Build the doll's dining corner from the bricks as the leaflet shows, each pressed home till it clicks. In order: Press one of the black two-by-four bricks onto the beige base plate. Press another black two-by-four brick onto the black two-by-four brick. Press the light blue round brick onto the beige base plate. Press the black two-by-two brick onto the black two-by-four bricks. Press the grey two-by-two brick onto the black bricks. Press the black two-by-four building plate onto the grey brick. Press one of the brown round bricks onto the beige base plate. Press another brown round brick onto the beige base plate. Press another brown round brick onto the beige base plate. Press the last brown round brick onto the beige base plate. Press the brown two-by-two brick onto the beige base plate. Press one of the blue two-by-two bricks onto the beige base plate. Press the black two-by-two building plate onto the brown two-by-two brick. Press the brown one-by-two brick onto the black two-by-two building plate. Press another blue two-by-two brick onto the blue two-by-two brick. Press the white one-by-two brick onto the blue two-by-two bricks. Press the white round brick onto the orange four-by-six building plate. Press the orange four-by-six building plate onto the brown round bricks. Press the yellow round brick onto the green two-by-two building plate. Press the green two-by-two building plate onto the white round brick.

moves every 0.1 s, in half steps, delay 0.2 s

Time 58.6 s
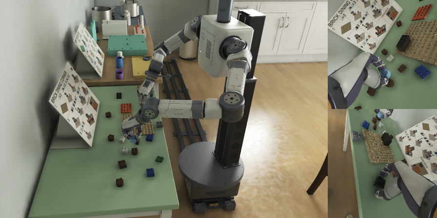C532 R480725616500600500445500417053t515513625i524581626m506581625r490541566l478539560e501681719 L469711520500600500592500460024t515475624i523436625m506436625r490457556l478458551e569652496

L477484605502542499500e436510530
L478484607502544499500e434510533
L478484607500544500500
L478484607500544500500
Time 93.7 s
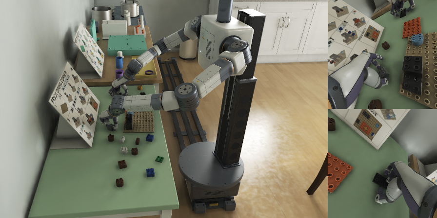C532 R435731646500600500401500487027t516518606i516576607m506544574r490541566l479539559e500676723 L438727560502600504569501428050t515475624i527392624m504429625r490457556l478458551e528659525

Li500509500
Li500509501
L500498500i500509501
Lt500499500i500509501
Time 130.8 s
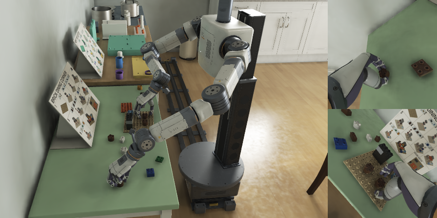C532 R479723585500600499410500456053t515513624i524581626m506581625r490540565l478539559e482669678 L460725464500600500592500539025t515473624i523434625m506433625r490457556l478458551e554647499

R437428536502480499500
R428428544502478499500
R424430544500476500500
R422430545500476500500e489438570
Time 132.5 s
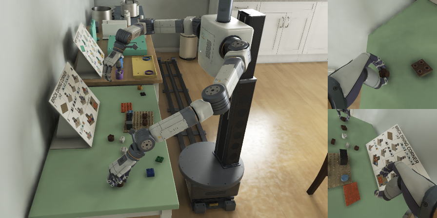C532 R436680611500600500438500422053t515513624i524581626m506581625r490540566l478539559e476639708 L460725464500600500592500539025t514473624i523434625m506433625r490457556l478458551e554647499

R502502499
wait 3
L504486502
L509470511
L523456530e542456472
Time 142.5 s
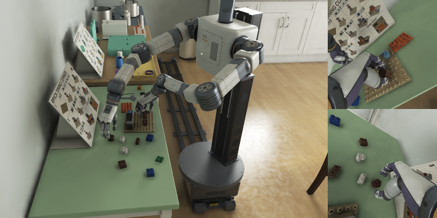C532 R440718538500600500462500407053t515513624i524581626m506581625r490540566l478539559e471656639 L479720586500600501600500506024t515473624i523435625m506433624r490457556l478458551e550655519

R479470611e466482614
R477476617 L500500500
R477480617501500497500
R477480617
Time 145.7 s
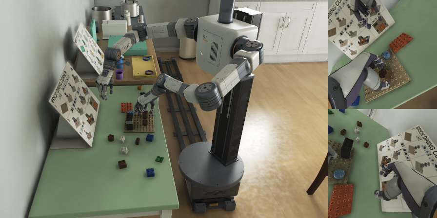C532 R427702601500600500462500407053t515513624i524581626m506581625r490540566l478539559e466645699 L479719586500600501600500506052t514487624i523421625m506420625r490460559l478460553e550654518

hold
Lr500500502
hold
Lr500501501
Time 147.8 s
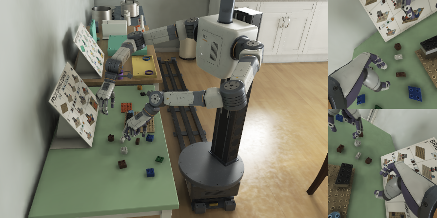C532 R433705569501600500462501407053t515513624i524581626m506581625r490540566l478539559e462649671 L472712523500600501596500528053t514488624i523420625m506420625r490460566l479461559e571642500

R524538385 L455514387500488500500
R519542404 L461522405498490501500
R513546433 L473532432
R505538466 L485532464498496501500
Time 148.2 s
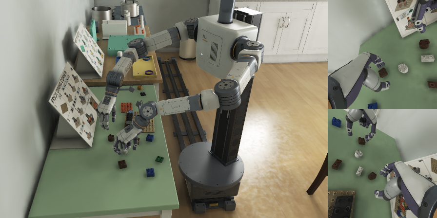C532 R439713544501600500462501407053t515513624i524581626m506581625r490540566l478539559e466653648 L462714498500600501593499536053t514488624i523420625m506420625r490460566l479461559e566643503

L494520487
hold
R500500500
R500500500
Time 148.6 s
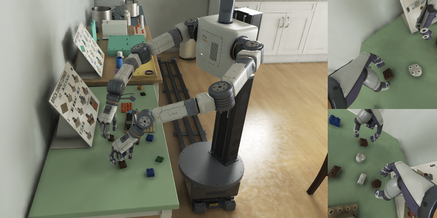C532 R440719537500600500462500407053t515513624i524581626m506581625r490540566l478539559e471656638 L459719491500600500593500538053t514488624i523420625m506420625r490460566l479461559e561647507

hold
hold
hold
R500514500t500505500i500495500m500495500 L500512500t501495500i500505500m501504500
R502528499 L500526500500502500500
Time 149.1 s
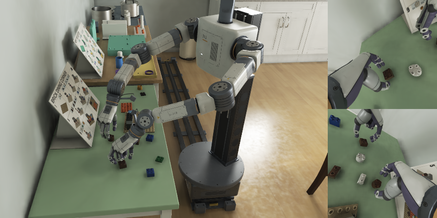C532 R440719537500600500462500407053t515513624i524581626m506581625r490540566l478539559e471656638 L460719491500600500592500538053t514488624i523420625m506420625r490460566l479461559e561647507

R502536499i500495500m500495500 L500534500t500495500m500504500
R501528497t500504500i500494500m500496500 L500528500t500496500i500504500m500504500
R500518500t499504500i500494500m500496500 L498516501t500496500i500504500m500504500
Ri500494500m500496500 Lt500496500i500504500m500504500
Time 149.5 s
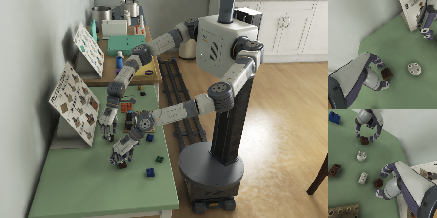C532 R440723537500600500462500407044t516517624i524576626m506577625r490540566l478539559e472658637 L460723491500600500593500537045t515483624i523424625m507423625r490460566l479461559e561649508

Rt500504500i500494500m500496500 Lt500496500i500504500m500504500
Rt500504500i500494500m500496500 Lt500496500i500504500m500504500
Rt500504500i500494500m500496500 Lt500496500i500504500m500504500
Rt500505500i500494500m500496501 Lt500496500i500504500m500504500
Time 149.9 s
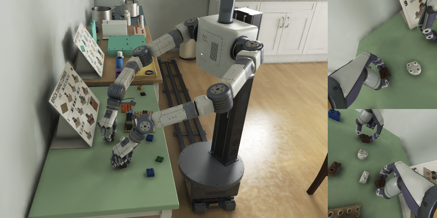C532 R440725537500600500462500407034t515521624i524569626m506572625r490540566l478539559e473659636 L459725491500600500593500537036t515479624i523429625m506428625r490460566l479461559e560650508

Rt500500499i500498500m500496501 Lt500496500i500504500m500504501
Rm500495500 Li500501500m500501500
Rm500494500 Lt501487497i500505499m500504498r500500498l500499499
Rt501505500i499495499m500498499 Lt502478493i499509497m499508496r500500497l500500497
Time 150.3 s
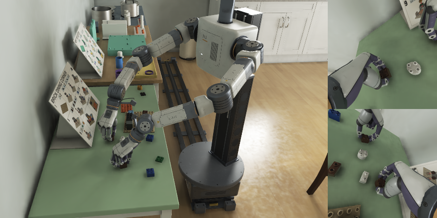C532 R440725537500600500462500407027t515523625i524564626m506567626r490540566l478539559e473659636 L459725491500600500593500537029t515476625i523432625m506432625r490460566l479461559e560650508

Rt501515497i499491497m500495497r500500498l501500498 Lt502476492i499511496m499510496l501500497
Rt501520496i498490497m500494497r500500497 Lt502476492i498513496m499512496r500500497l501500497
Rm500493497l501500497 Lt502477493r500500497l501499498
Rt502519495i498490497r500500497 Ll500500498
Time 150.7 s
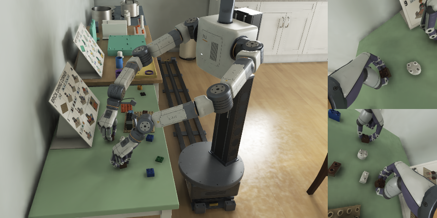C532 R440725537500600500462500407026t515523624i524562626m506564625r490540566l479539559e473659636 L459725491500600500593500537027t516473624i524432625m506432625r490460563l479461557e560650508

Rm500492497r500500497l501500498 Lr500500497l500500498
R500486500t502520495r500500497l500500498
R500464500i498489497m500491497r500500497l500500498 Lr500499497l500499498
R505434504500494500500r500500497l500500498e479466520
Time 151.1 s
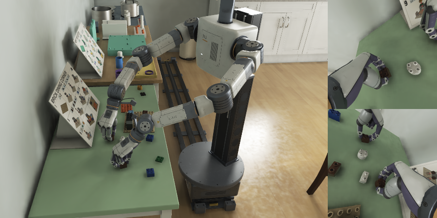C532 R440725537500600500462500407024t514524624i524562626m506564625r490540562l479539556e473659636 L459725491500600500593500537026t515474624i523433625m506433625r491460560l479461554e560650508

R514412512500488500500t503521494i498488496l500501498e470456532
R533406527500482500500m499490496r500501498l500501498 Lt501477493r499499498l500499499
R558418545500480500500t503524493i498487495m499489495l500501498
R576442559499478498500r500501498
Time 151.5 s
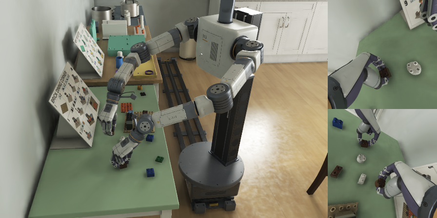C532 R441715538500600500465500406024t514524624i524562626m507564625r491540559l479540553e470654640 L459725491500600500593500537026t515474624i523433625m506433625r491459558l479460552e560650508

R587462569499478498500t503525493r499501499l500501499
R591476573501478497500r499501499e483492583 Lr500498499l500499499
R595482576502478499500e487490578
R597490574502478499500e493496572
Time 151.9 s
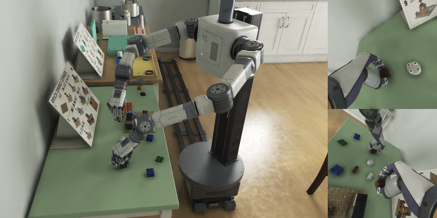C532 R454702548500600499478499402024t514524624i525562626m506564625r490541557l478541551e464650654 L459725491500600500593500537026t515474624i523433625m506433625r490458556l478459552e560650508

R597504574501478497500m500490496r500502499e498504569
R582532565501480497500
R560568548501480497500 L500500500
R536588528501482497500
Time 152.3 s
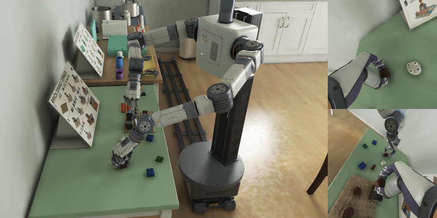C532 R472699562500600499492499400024t514524624i525562626m506564625r490542556l478541551e462649669 L459725491500600500593500537026t515474624i523433625m506433625r490457556l478458551e560650508

R516580511
R505554504500496500500
R503526501
hold
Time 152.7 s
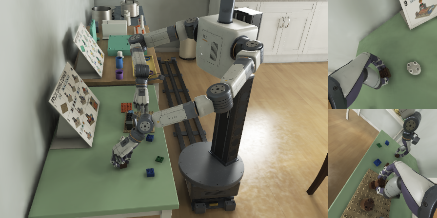C532 R480711569501600499503499400024t514524624i525562626m506564625r490543556l478541551e464656674 L459725491500600500593500537026t515474624i523433625m506433625r490457556l478458551e560650508

hold
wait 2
Rt504525492
hold
hold
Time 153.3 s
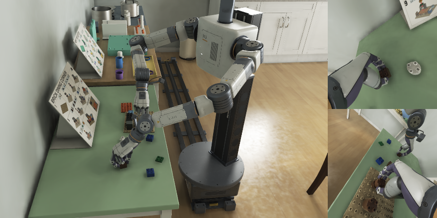C532 R480716569501600499504499400024t514524624i525562626m506564625r490543556l478541551e465657674 L459725491500600500593500537026t515474624i523433625m506433625r490457556l478458551e560650508

hold
R501502497502504499500
R501502497503510498500
R502504496
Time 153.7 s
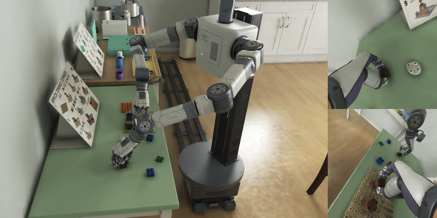C532 R480716569501600499504499400024t515525624i525562626m506564625r490543556l478541551e465657674 L459725491500600500593500537026t515474624i523433625m506433625r490457556l478458551e560650508

R502504499
R500504500
R500506500
R500506500
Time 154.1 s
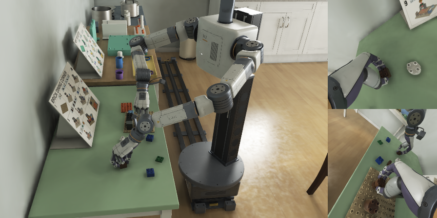C532 R481717569502600501499501400024t515525624i525562626m506564625r490543556l478541551e465658673 L459725491500600500593500537026t515474624i523433625m506433625r490457556l478458551e560650508

R500508500
R500510500
R500516500
R500520500
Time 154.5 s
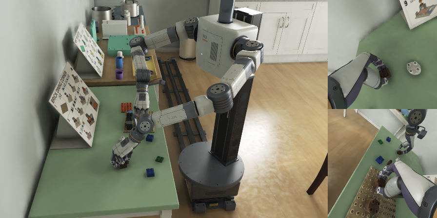C532 R481718569502600501499501400024t515525624i525562626m506564625r490543556l478541551e465659673 L459725491500600500593500537026t515474624i523433625m506433625r490457556l478458551e560650508

R500526500
hold
Rm499492497
R499512503
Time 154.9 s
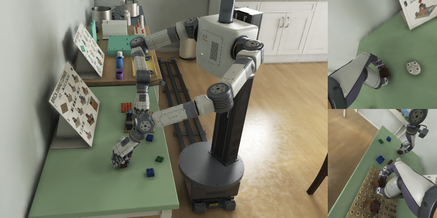C532 R481719568501600500499500400024t515524624i525561625m506563624r490543556l478541551e466660673 L460725492500600500593500537026t515474624i523433625m506433625r490457556l478458551e560650508

R499506503
R499502503
R500498500
hold
hold
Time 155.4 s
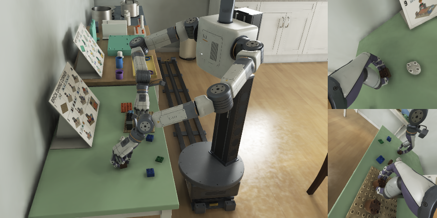C532 R481719569501600500500500400023t515524624i525561625m505564624r490543556l478541551e466660673 L460725491500600500593500537026t515474624i523433625m506433625r490457556l478458551e560650508

Rt503519495i498490497m500493498 L501478502
Rt501507499i499497499m500498499 L503456510500502500500
Rt500499500i500501500m500501500 L513442537500506500500e524460474
Rt500497500i500503500m500503500 L523446568500512500500
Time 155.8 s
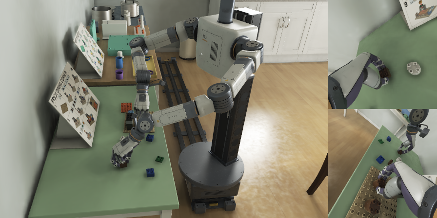C532 R481719568502600501500501400024t515524624i525562625m505564625r490543556l478541551e466660673 L460723492500600500593500537026t515474624i523433625m506433625r490457556l478458551e561650508

Rt500495500i500505500m500505500 L532466595500514500500
R499496503t500492500i500513500m500510500r500498503l500499502 L535486607500516500500
R497478507t500496500i499511500m501508500r500499503l501498505 L538502613502516499500
R489456516500504500500t501500500i499507500r500498507l500499504e490472518 L538506613503516501500e516502492
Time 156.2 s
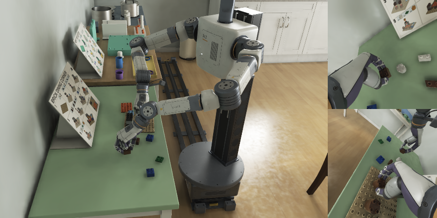C532 R481719569502600501500501400030t514521624i525565625m505567625r490543556l478541551e466659673 L463714502499600500595501532026t515474624i523433625m506433625r490457556l478458551e566643503

R472446543500514500500i499501500r500499504e490464546 L538506613503516501500e510504497
R453450573500524500500l500500502 L538506613500516500500e506508499
R440462593500528500500t500501500r500500502 L536506614500516500500e498512504
R435474601500530500500 L536508614500516500500e493514507
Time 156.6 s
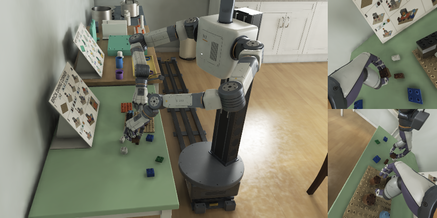C532 R479713572501600501496501400042t515518624i524575626m506575625r490541562l478540555e464655677 L470715524499600500598501521026t515474624i523433625m506433625r490457556l478458551e570644501

R433480602501530502500r500500502l500500502 L534510610502516499500e487516510
R436482602501530502500r500500502 L535516603502516499500e485524514
R434482603501530502500 L526524580e485524514
R435482601500530500500l501500501 L517530551
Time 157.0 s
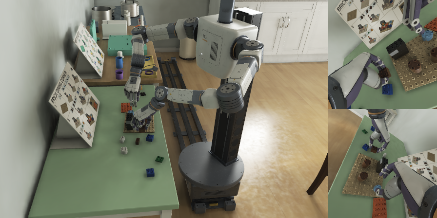C532 R465706593501600500475500403041t515519624i524575626m506575625r490541564l478540558e466649696 L478716548499600500600501510026t515474624i523433625m506433625r490457556l478458551e569646502

R440486593500526500500r500499501 L506522522
R449488578500522500500 L502512508
R469492549501514502500l500499501
hold
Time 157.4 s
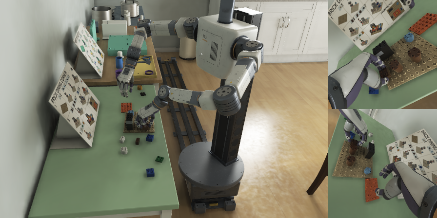C532 R453703612501600500457500410041t515519624i524575626m506575625r490540566l479540559e473644714 L481721557499600501600501507026t515474624i523433625m506433625r490457556l478458551e567651505

hold
hold
hold
hold
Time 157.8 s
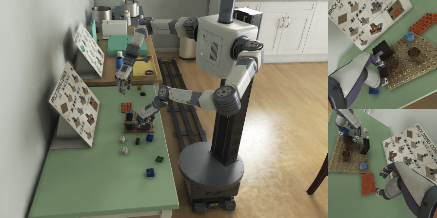C532 R450702616500600500453500412041t515519624i524575626m506575625r490540566l478539560e476642718 L481721557499600501600501507026t515474624i523433625m506433625r490457556l478458551e567651505

hold
Rt500499500i500502500m500499500
Rt500493501i499509501m499491497
Rt500482501i496520501m499476479
Rt500474500i493525499m499470459
Rt500476498i494520497m500479459
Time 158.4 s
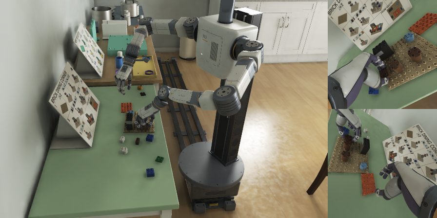C532 R450702616500600500453500412043t515517624i524578626m506573624r490540566l478539560e475642718 L481721557499600501600501507026t515474624i523433625m506433625r490457556l478458551e567651505

Ri495511497m501493472
hold
Rm500500495
hold
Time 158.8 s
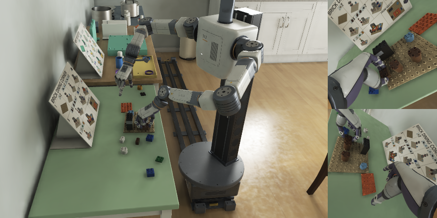C532 R450702616500600500453500412070t515489623i516605624m506543578r490540566l478539560e475642718 L481721557499600501600501507026t515474624i523433625m506433625r490457556l478458551e567651505

L500502500500502500500t501477493m500512495
L498504501
L498506501499502498500
L499506503
L498506501
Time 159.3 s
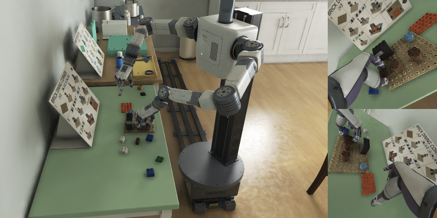C532 R450702616500600500453500412071t515488623i515605624m506543575r490540566l478539560e475642718 L481721557499600501600501506026t515474624i523433625m506433625r490457556l478458551e567651505

L500508500
L500510500
L500514500
L500518500
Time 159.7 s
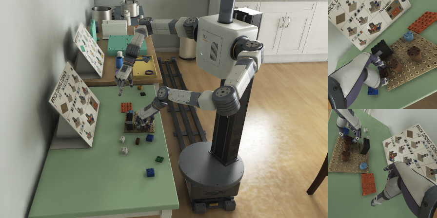C532 R450702616500600500453500412071t515488623i515605624m506543575r490540566l478539560e475642718 L481722557500600500600500506026t514474624i523433625m506433625r490457556l478458551e566651505

L500524500
L500526500
L500522500
L503516501
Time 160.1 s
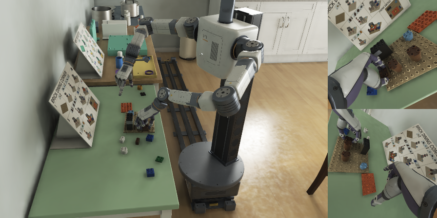C532 R451702616500600500453500412071t515488623i515605624m506543575r490540566l478539560e475642718 L481724557499600500600501506026t515474624i523434625m506433624r490457556l478458551e566653506

L503510501t503475492m500510497
L503504501
L503500501
L501500502500500500500
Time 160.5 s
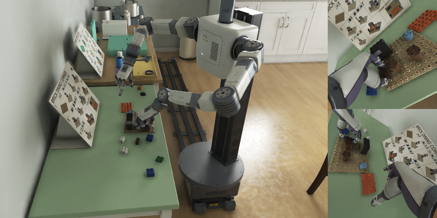C532 R451702616500600500453500412071t515488623i515605624m506543575r490540566l478539560e475642718 L481724557499600500600501506026t514475624i523434625m506434624r490457556l478458551e566653506

L501500502
hold
hold
L500500500
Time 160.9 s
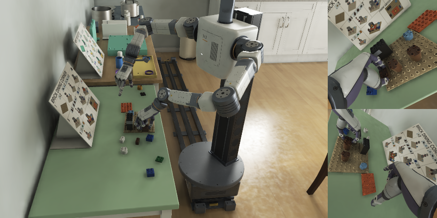C532 R450702616500600500453500412071t515488623i515605624m506543575r490540566l478539560e475642718 L481724557499600500600501506026t515474624i523434625m507433624r490457556l478458551e566653505

Rt500505501i500495501 Lt501482495i499509498m499508498
Rt500511501i500489501 Lt500494499i500503500m500503500
Rt500514501i500486501 Lt500501500i500499500m500499500
Rt500512498i500487494 Lt500503500i500497500m500497500
Rt500511492i500487487 L500500500t500505500i500495500m500495500
Rt501513483i501488483 Lt500513500i500486500m500486500r500502504l500502503
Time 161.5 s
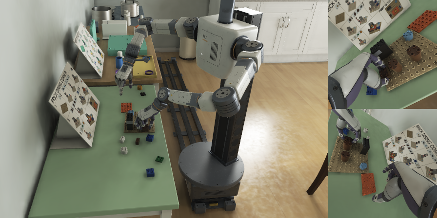C532 R450702616500600500453500412056t515498624i515594625m506543575r490540566l478539560e475642718 L481724557499600500600501506028t515476624i523433625m506432625r490457556l478458551e566653505

Rt501510485i501491488 Lt500511500i500489500m500489500l500501503
Rt500504491i501497494 Lt500507500m500493500r500502507l501502506
Rt499502498i499501500 Lt500501500r500500504l501501503
Rt500504499i500497499m500500499r500500499l501500499 Lr500500503l501502504
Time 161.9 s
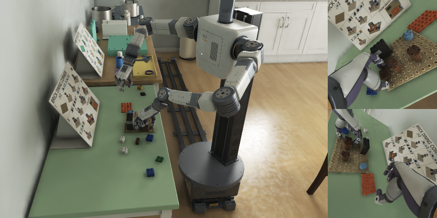C532 R450702616500600500453500412030t516515609i516577608m506543575r490540566l478539560e475642718 L481724557499600500600501506053t515487624i523420625m506420625r490459559l478459553e566653505

Rt500503499i500499500r500501500l501500500 Lr500500502
Rt500503499i501496498r500501499l500500499 Lr500500502l500501502
Rt500500499i500501500r500500501l500501500 Lr500500502l500500502
Lr500500502
Rl500500501
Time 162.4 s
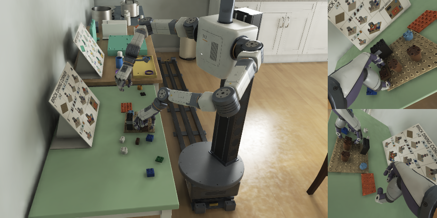C532 R450702616500600500453500412026t516518607i517574607m506543574r490541566l479539559e475642718 L481724557499600500600501506053t515487624i523419625m506419625r490459564l479461558e566653505

Lr500501501
R501498502 L501496497
R506490510 L502482487
R511480522500504500500 L504466467500498500500
R521486539500516500500 L509464434e534464472
R530502552500528500500 L513474403500496500500e549458465
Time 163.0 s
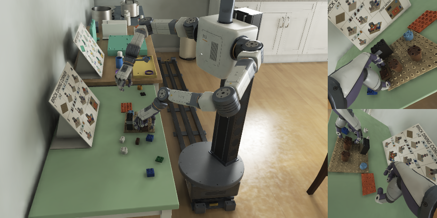C532 R451702616500600500453500412027t516518606i516576607m506543574r490540567l478539560e476641719 L481723557499600500600501506053t515487624i523419625m506419625r490460566l478461559e567652505

R535518558500536500500 L516484380500494500500
R534524559500538500500 L516490376500494500500
R534526556500540500500 L515494374499494498500
R533528557500540500500 L515494374499494498500
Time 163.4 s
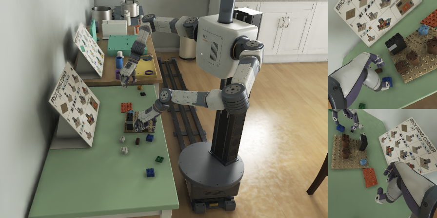C532 R456701625500600500440500420027t516518606i516576607m506543574r490540567l478539560e481638726 L483717541499600500600501508053t515487624i523419625m506419625r490460566l478461559e575645499

R533528557499540498500 L517494375500494500500e542476484
R533528557499538498500 L517494377500494500500e538472486
R534528559500538500500 L516494376500494500500
R533530557502538499500 L516494376500494500500
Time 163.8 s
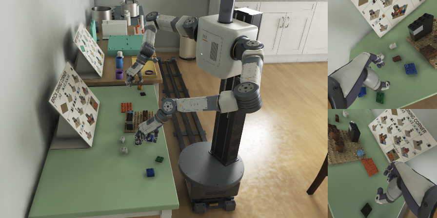C532 R462706636500600500421500438027t516518606i516576607m506543574r490540567l478539560e487636733 L486716517500600500599500512053t515487624i523419625m506419625r490460566l478461559e585641495

R532532556502540499500 L516498376
R530536552502536499500 L514504381500496500500
R524540539500524500500 L511518411
R514540527 L507528442
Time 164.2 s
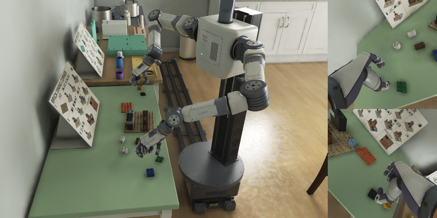C532 R467711646500600500410500457027t516518606i516576607m506543574r490540567l478539560e491635736 L489715496500600501599500515053t515487624i523419625m506419625r490460566l478461559e591638493

R507528512 L503524475497498499500
R502514503
hold
R500500500
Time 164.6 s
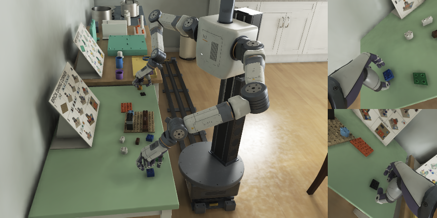C532 R471718653500600499404500471027t516518606i516576607m506543574r490540567l478539560e492635737 L491718480500600501599500517053t515487624i523419625m506419625r490460566l478461559e591641494

hold
hold
R502510499 L500514500t500495500i500505500m500504500
R502522499 L500528500
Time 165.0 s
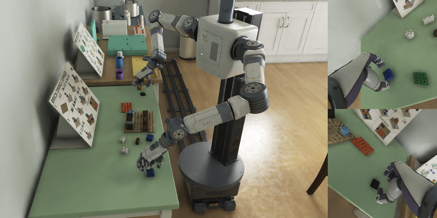C532 R472719653500600500404500470027t516518606i516576607m506543574r490540567l478539560e492635737 L491719479500600500598500518053t515487624i523419625m506419625r490460566l478461559e590640494

R502538499 L501534502t500495500m500504500
R497544499 L500528500t500496500i500505500m500504501
R500546500 L500516500t500496500i501505500m500504501
R500540500 Lt500496500i500505500m500505500
